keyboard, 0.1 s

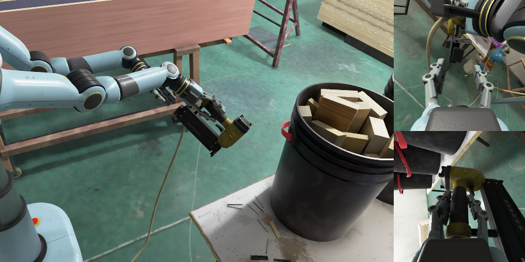R 149 749 938, 83 53 -20, -56 81 -20, 35. L -37 762 1012, 70 38 -61, -39 -52 -76, 62. Camera 1645, 7 66 75, 100 -10 0

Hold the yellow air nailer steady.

R> x35 L> x3
